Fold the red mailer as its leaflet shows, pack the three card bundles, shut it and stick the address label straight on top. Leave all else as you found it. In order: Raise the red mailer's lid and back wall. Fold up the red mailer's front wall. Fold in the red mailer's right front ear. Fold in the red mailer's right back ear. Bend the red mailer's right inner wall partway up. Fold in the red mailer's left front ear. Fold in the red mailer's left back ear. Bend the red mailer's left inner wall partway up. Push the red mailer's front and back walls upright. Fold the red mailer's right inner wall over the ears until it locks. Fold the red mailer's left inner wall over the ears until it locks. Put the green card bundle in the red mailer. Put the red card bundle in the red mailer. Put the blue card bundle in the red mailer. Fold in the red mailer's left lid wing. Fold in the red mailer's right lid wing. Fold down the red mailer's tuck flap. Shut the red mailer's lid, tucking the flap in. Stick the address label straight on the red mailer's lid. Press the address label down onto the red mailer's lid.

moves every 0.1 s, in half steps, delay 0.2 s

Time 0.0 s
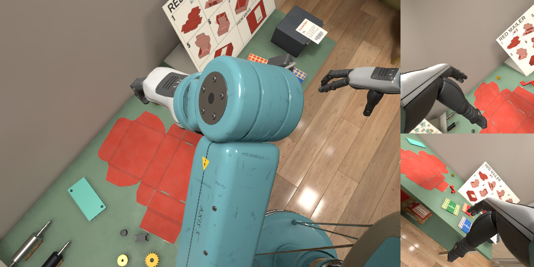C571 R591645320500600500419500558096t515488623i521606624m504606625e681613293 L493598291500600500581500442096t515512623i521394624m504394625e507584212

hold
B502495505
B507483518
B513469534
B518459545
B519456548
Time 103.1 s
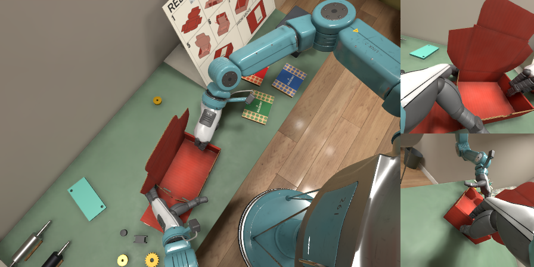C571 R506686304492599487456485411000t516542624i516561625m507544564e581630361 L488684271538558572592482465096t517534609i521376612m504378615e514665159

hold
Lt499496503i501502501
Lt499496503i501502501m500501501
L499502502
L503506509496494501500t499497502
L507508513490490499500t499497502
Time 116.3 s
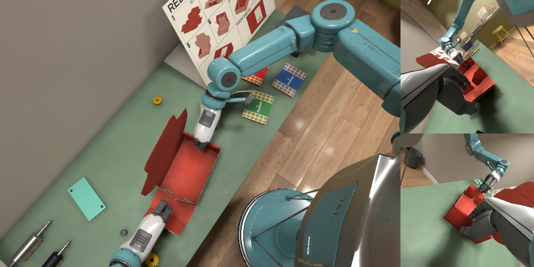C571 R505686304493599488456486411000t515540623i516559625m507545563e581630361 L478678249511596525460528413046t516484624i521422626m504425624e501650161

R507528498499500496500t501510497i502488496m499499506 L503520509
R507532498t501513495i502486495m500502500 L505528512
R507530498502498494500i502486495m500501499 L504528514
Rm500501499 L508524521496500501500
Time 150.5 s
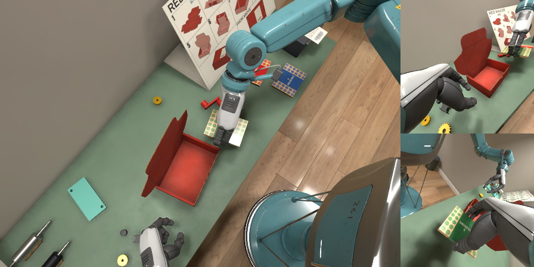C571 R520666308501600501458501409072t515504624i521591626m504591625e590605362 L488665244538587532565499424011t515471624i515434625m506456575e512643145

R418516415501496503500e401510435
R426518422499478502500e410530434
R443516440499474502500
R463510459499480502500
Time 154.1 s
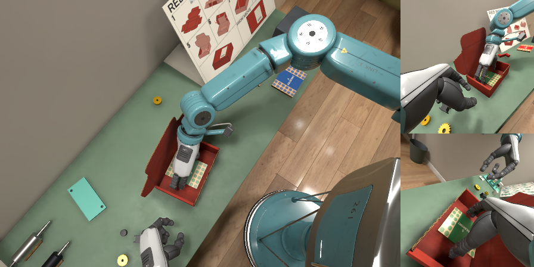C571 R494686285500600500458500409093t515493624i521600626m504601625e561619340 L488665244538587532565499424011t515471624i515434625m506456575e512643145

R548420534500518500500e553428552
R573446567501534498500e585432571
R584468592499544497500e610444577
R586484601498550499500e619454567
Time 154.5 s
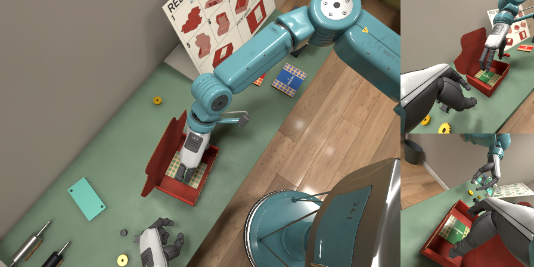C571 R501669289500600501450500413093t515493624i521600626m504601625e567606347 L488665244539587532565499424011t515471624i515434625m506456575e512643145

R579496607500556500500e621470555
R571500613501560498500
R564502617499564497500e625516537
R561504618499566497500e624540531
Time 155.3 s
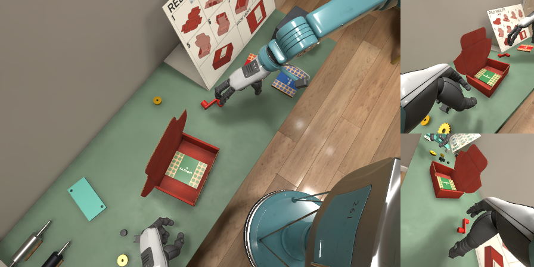C571 R532667336500600499401500483093t515493624i521600626m504601625e619603368 L488665244538587532565499424011t515471624i515434625m506456575e512643145

R553504611500560500500
R547504597501554498500
R536502572501540498500
R524502550503526499500
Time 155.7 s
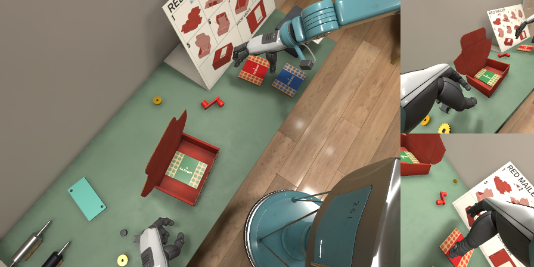C571 R544668361499600499404499529093t515493624i521600626m504601625e638611366 L488665244538587532565499424011t515471624i515434625m506456575e512643145

R511500524503514499500
R504500508
hold
hold
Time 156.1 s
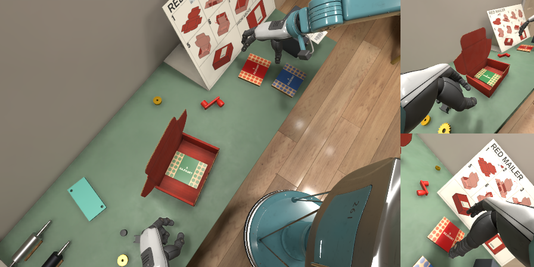C571 R548668369500600500411500545093t515493624i521600626m504601625e643613365 L488665244538587532565499424011t515471624i515434625m506456575e512643145

R499524502t500499500i500501500m500501500
R501548504
R504572508i500501500
R504584508500502500500
R503576505
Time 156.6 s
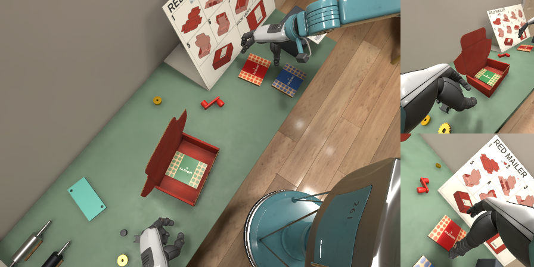C571 R548671370500600500411500545094t515492624i521601626m504601625e643613365 L488665244538587532565499424011t515471624i515434625m506456575e512643145

R499556502
R500528500
R500508500
hold
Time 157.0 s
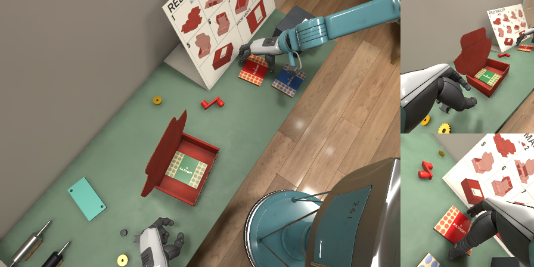C571 R549688371500600500411500546095t515492624i521602626m504601625e639615366 L488665244538587532565499424011t515471624i515434625m506456575e512643145

R500500500
Rt500503500i500498500m500497500
Rt500508500i500493500m500491500
Rt500512500i500489500m500487500
Rt500511500i500490500m500488501
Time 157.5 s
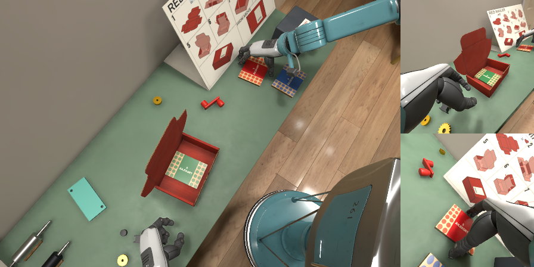C571 R549689371500600500411500546093t515492624i521601626m504601625e639615366 L488665244538587532565499424011t515471624i515434625m506456575e512643145

Rt500504500i500491500m500495501
Rt500501500i500501500m500499500
Rt500509500i500498500m500498499
Rt501518500i500494500m500495499
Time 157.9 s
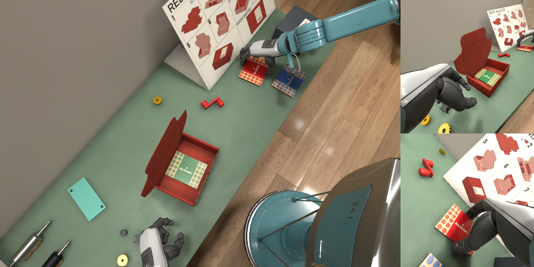C571 R549689371500600500411500546074t515501624i521591626m504591626e639615366 L488665244538587532565499424011t515471624i515434625m506456575e512643145

Rt501521500i500489500m500493499
hold
Rt500520499i500487500m500490499
hold
hold
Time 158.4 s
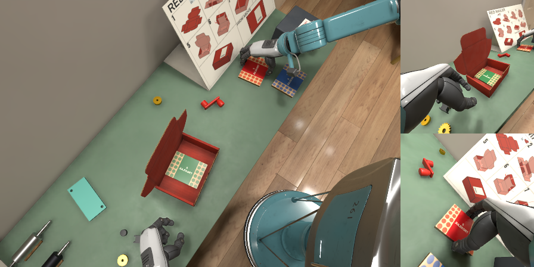C571 R549689371500600500411500546072t515503624i521590625m504591625e639615366 L488665244538587532565499424011t515471624i515434625m506456575e512643145

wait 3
R500496500
R500478500
R499454497
R496422492500496500500
R491402482500490500500
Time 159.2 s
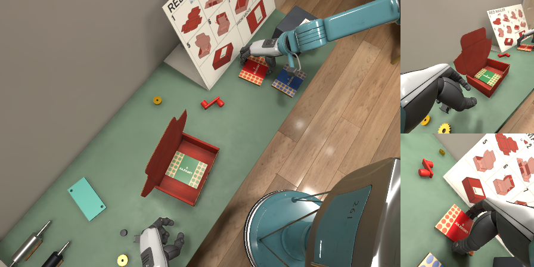C571 R549687371500600500411500546072t515503624i521590625m504591625e639615366 L488665244538587532565499424011t515471624i515434625m506456575e512643145

R475416448500472500500
R456444413500452500500
R444472392500440500500
R438488384498436499500
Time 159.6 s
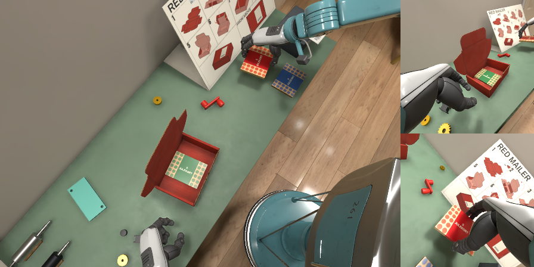C571 R546670366500600500407500537072t515503624i521590625m504591625e641613366 L488665244538587532565499424011t515471624i515434625m506456575e512643145

R439498380498434499500e407470510
R439500380500434500500e400474504
R439498382500434500500e392474495
R439500380498434499500
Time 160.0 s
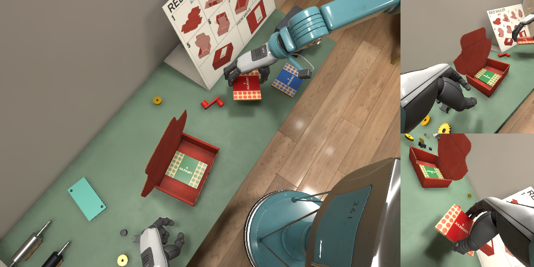C571 R536666345500600500400500497072t515503624i521590625m504591625e626608368 L488665244538587532565499424011t515471624i515434625m506456575e512643145

R439500382497436501500
R436504385497438501500
R428506389499442502500e376508454
R424510394499446502500e376516442
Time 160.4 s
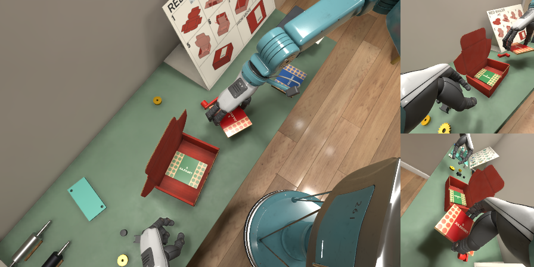C571 R521666316501600500416501446072t515503624i521590625m504591625e601604366 L488665244538587532565499424011t515471624i515434625m506456575e512642145

R423514404500452500500e385526432
R426514416499458502500e401534429
R443512436499470502500e429528440
R461510458499480502500e455520456
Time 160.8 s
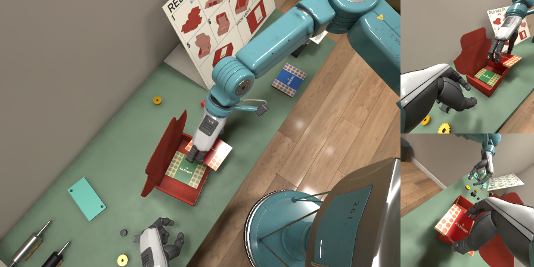C571 R505668294501600500444501417072t515503624i521590625m504591625e575608354 L488665244538587532565499424011t515471624i515434625m506456575e512643145

R479504481499490502500
hold
hold
R502500501
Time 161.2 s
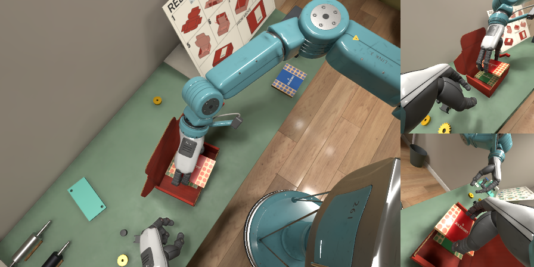C571 R496670284500600500458500409072t515503624i521590625m504591625e564612344 L488665244538587532565499424011t515471624i515434625m506456575e512643145

R500502500
R490520505
R481540509
R481554509
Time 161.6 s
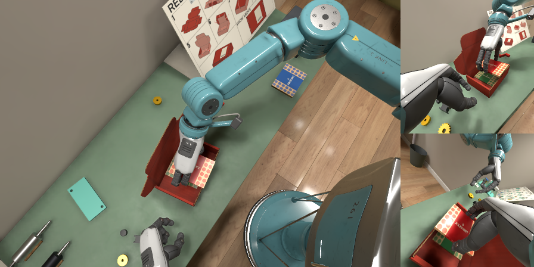C571 R496670284500600500458500409072t515503624i521590625m504591625e564612344 L488665244538587532565499424011t515471624i515434625m506456575e512643145

R486556506
R491550503
R493540502
R497524501
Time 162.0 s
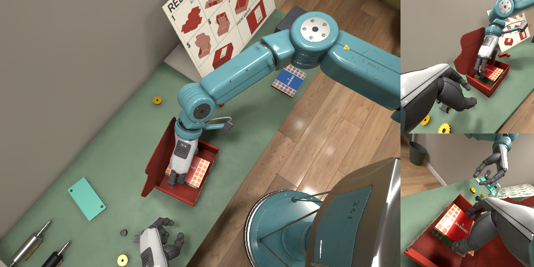C571 R493681285500600500458500409072t515503624i521590625m504591625e562619341 L488665244538587532565499424011t515471624i515434625m506456575e512643145

hold
hold
hold
hold
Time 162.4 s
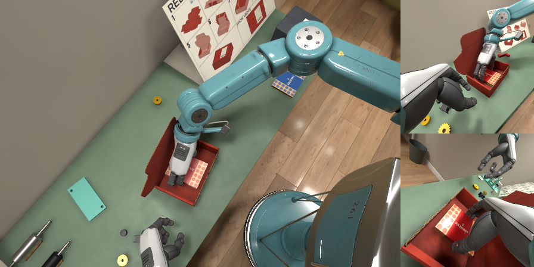C571 R492686286500600500458500409072t515503624i521590625m504591625e561623340 L488665244538587532565499424011t515471624i515434625m506456575e512643145

hold
Rt501510500i499494500m501496500
Rt501500500i500499500m500499500
Rt500499500i500501500m500501500
Rt500499500i500502500m500502500
Rt499499500i500503500m500503500
Rt500498500i500503500m500503500
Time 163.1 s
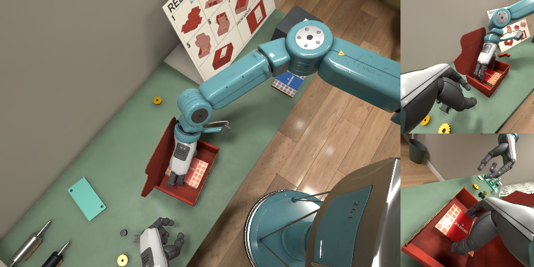C571 R492686286500600500458500409075t516501624i521591625m504591625e561623340 L488665244538587532565499424011t515471624i515434625m506456575e512643145

Rt500492500i500508500m500508500
hold
Rt500495500
hold
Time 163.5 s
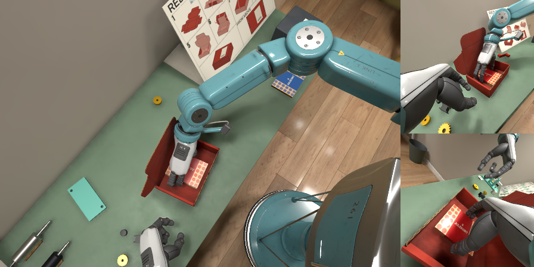C571 R492686286500600500458500409083t515498624i521596625m504595625e561623340 L488665244538587532565499424011t515471624i515434625m506456575e512643145

R501490498e496486499
R505468497
R515440500500502500500
R527416507500506500500
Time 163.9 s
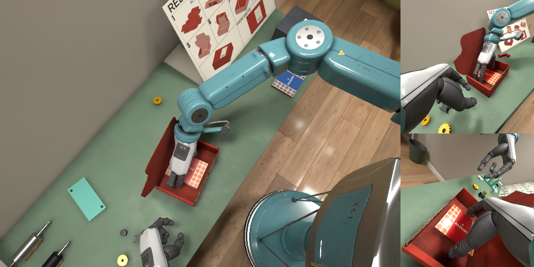C571 R492685286500600500458500409093t515493624i521601625m504600625e561622340 L488665244538587532565499424011t515471624i515434625m506456575e512643145

R549418530500516500500e548436553
R578444565501530498500
R598472588501528498500
R605488594498510499500
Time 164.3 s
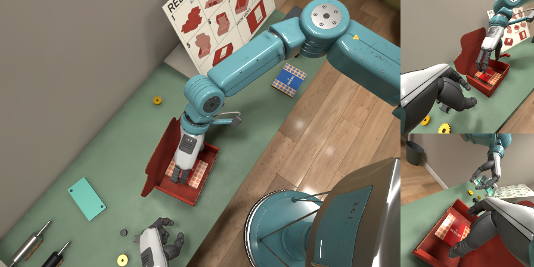C571 R498670288499600500453500412093t515493624i521601625m504600625e567611347 L488665244538587532565499424011t515471624i515434625m506456575e512643145

R605496594498482499500e615512560
R604502596501450498500e596518541
R604504596501428498500e576520526
R604504596501418498500e560518517
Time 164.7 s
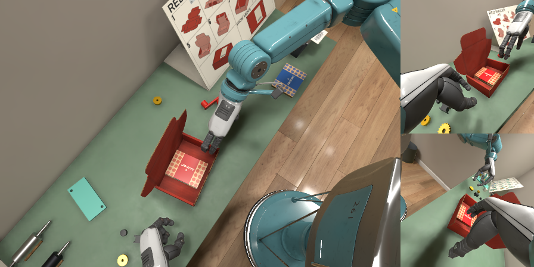C571 R516666305499600500444499417093t515493624i521601625m504601625e592608363 L488665244538587532565499424011t515471624i515434625m506456575e512643145

R604502596501414498500e547512511
R603504598501414498500e536506507
R603504598499414497500e536502505
R603504598499414497500e539502504
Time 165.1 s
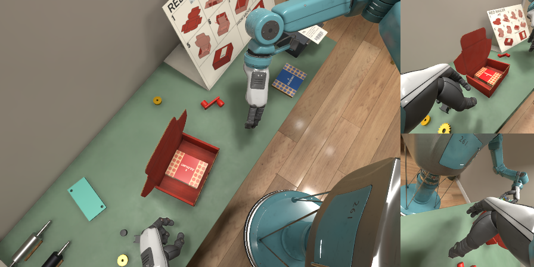C571 R541667327499600501499501400093t515493624i521601625m504601625e606612367 L488665244538587532565499424011t515471624i515434625m506456575e512643145

R601504593501416498500e537502503
R592504586501424498500e535502503
R574502570501438498500e531500501
R553502550501454498500
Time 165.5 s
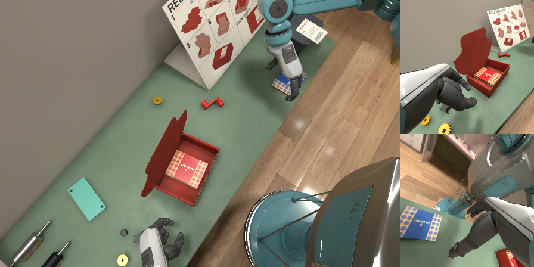C571 R563667348499600500556501417093t515493624i521601625m504601625e616612368 L488665244538587532565499424011t515471624i515434625m506456575e512643145

R530502531501470498500
R513500512
R501500503
hold
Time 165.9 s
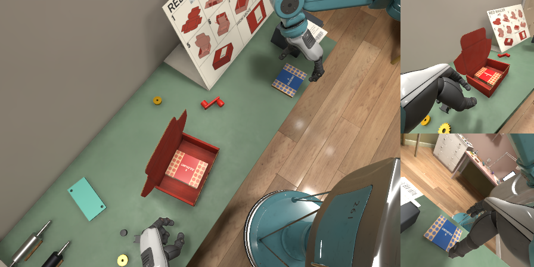C571 R575668359499600500581500441093t515493624i521601625m504601625e622612369 L488665244538587532565499424011t515471624i515434625m506456575e512643145

hold
hold
R501524504t500499500i500501500m500501500
R502548507
R501572509500502500500
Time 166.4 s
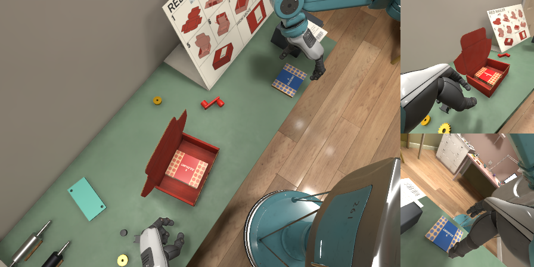C571 R576668359500600500582500443093t515493624i521601625m504601625e622612369 L488665244538587532565499424011t515471624i515434625m506456575e512643145

R501584509
R501574504
R501554503
R500528500
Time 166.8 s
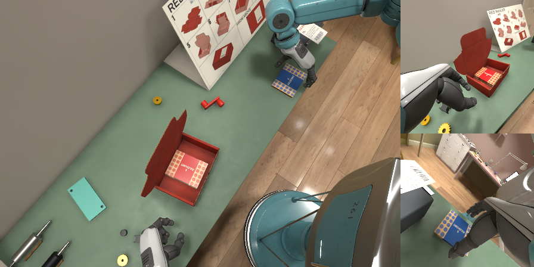C571 R576684361500600500581500442095t515492624i521602625m504601625e620616369 L488665244538587532565499424011t515471624i515434625m506456575e512643145

R500510500
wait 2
Rt500507500i500494500m500494500
Rt500512500i500488500m500488500
Rt500512500i500488500m500487500
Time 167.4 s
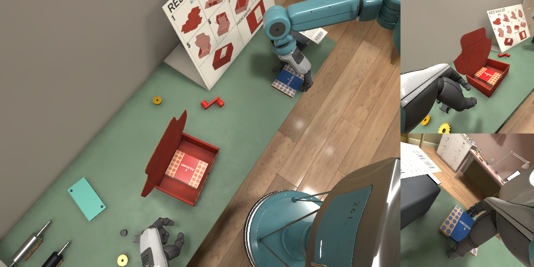C571 R576689361500600500581500442095t515492624i521602625m504601625e619618368 L488665244538587532565499424011t515471624i515434625m506456575e512643145

Rt500505500i500497500m500499500
Rt500506500i500498500m500499500
Rt500513501i500494501m500497500
Rt500519501i499488501m500492500
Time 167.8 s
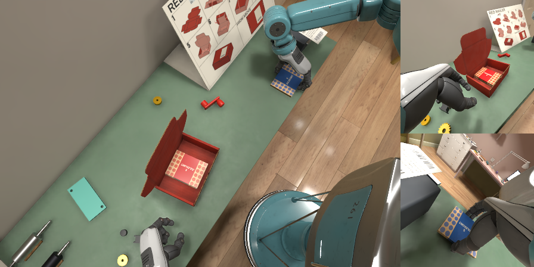C571 R576689361500600500581500442075t515501624i521591625m504591625e619618368 L488665244538587532565499424011t515471624i515434625m506456575e512643145

hold
Rt501519500i500486500m500491500
Rt501519499i500487500
hold
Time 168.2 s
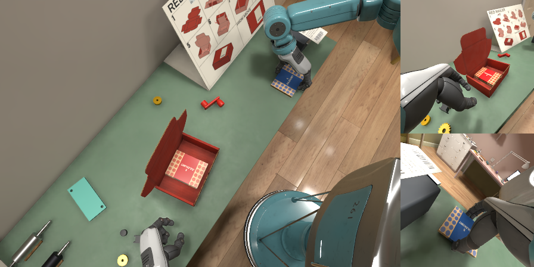C571 R576689361500600500581500442072t515503625i521590626m504591625e619618368 L488665244538587532565499424011t515471624i515434625m506456575e512643145

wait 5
R500490500
R500470500
R499440497500502500500
R494412494500504500500e510470501
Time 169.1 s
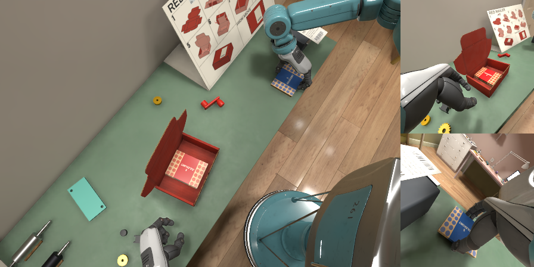C571 R576687361500600500581500442072t515503625i521590626m504591625e619618368 L488665244538587532565499424011t515471624i515434625m506456575e512643145

R476408478500520500500
R447426450500542500500
R422454427498560499500
R411480417498568499500
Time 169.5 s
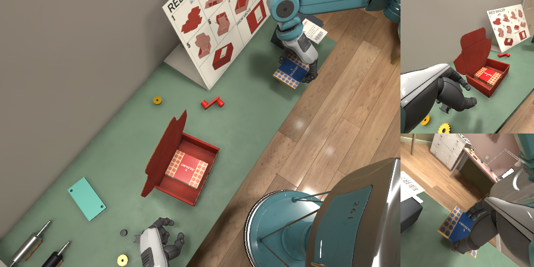C571 R572670358500600500575501434072t515503625i521590626m504591625e621613369 L488665244538587532565499424011t515471624i515434625m506456575e512643145

R408496412498574499500e455496496
R407500410500576500500
R405500409500576500500
R404502411499574502500
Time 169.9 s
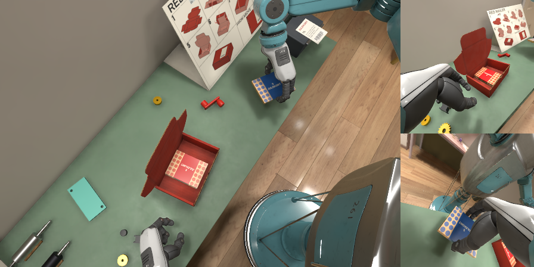C571 R554666340500600500533500406072t515503625i521590626m504591625e612612368 L488665244538587532565499424011t515471624i515434625m506456575e512643145

R404502411499574502500e461494492
R404500411499576502500e455486490
R405500409499572504500e446484485
R405502409499562504500e432482476
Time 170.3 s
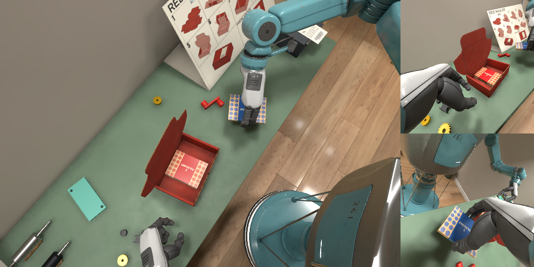C571 R534666321501600501480501402072t515503625i521590626m504591625e603611367 L488665244538587532565499424011t515471624i515434625m506456575e512643145

R405504409499544504500e411478462
R407510408499522502500
R411514411499500502500
R418518415499482502500
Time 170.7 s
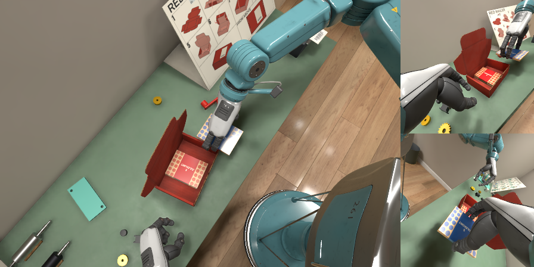C571 R514666302501600500444501417072t515503625i521590626m504591625e588607361 L488665244538587532565499424011t515471624i515434625m506456575e512643145

R434518431499474502500
R451512449499476504500e445520449
R472508470499486504500
R487504488
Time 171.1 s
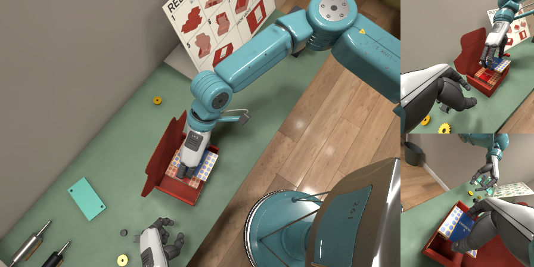C571 R499669286501600500455500411072t515503625i521590626m504591625e568611348 L488665244538587532565499424011t515471624i515434625m506456575e512643145

R497500497500498500500
hold
hold
hold
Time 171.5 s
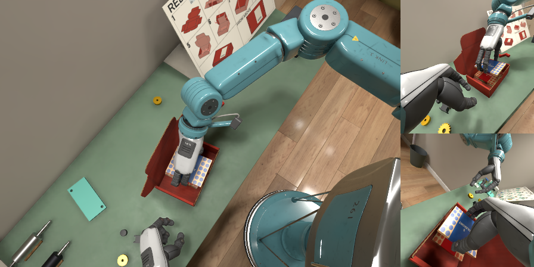C571 R496670283500600500459500409072t515503625i521590626m504591625e563612343 L488665244538587532565499424011t515471624i515434625m506456575e512643145

R496518505
R492534506
R490548505
R490550505
R492546504
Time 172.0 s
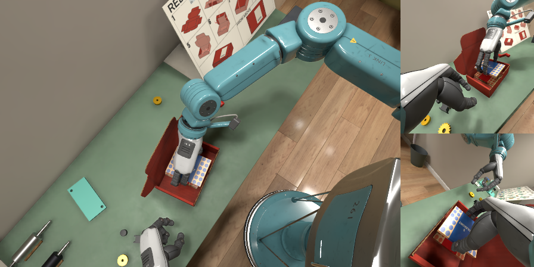C571 R496672284500600500459500409072t515503625i521590626m504591625e563615343 L488665244538587532565499424011t515471624i515434625m506456575e512643145

R495534503
R497518501
hold
hold
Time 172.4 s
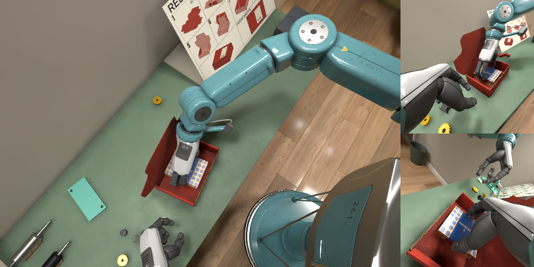C571 R494683285500600500459500409072t515503625i521590626m504591625e562621341 L488665244538587532565499424011t515471624i515434625m506456575e512643145

Rt500515500i500491500m501495500
R500500500t500505500i500497500m500498500
Rt500499500i500501500m500501500
Rt500499500i500501500
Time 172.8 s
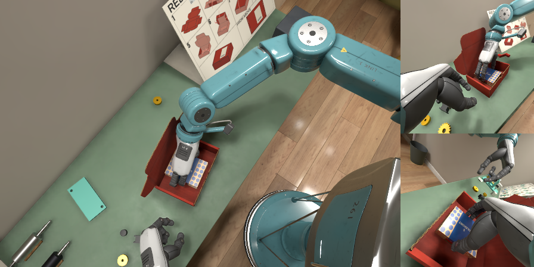C571 R493684285500600500459500409073t516503625i521590626m504591625e562621341 L488665244538587532565499424011t515471624i515434625m506456575e512643145

Rt500498500i500502500m500502500
Rt500498500i500502500m500503500
Rt500495500i500506500m500506500
Rt500494500i500506500m500506500
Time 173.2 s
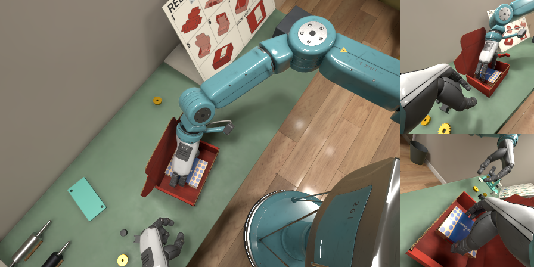C571 R493684285500600500459500409077t516500624i521592626m504593625e562621341 L488665244538587532565499424011t515471624i515434625m506456575e512643145

Ri500505500
hold
R500498500
R500488500
R501476498500502500500e499478502
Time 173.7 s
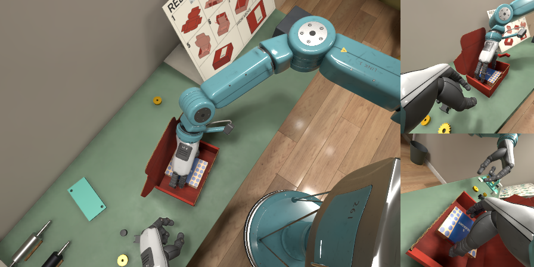C571 R493684285500600500459500409090t515494624i521599626m504599625e562621341 L488665244538587532565499424011t515471624i515434625m506456575e512643145

R506472495500508500500
R512474495500514500500
R509484497500512500500
hold
